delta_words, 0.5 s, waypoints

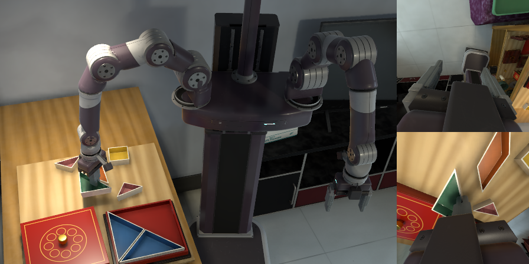R -314 1389 1308, 0 100 0, 53 0 85, 2. L 490 1224 1075, 0 100 0, -100 0 -2, 94. Base. Camera 1485, 2 66 75, 100 -4 0

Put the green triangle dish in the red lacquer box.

R right 43 near 21 ccw 36 close 2 L right 0 tipaway 0 B500500501
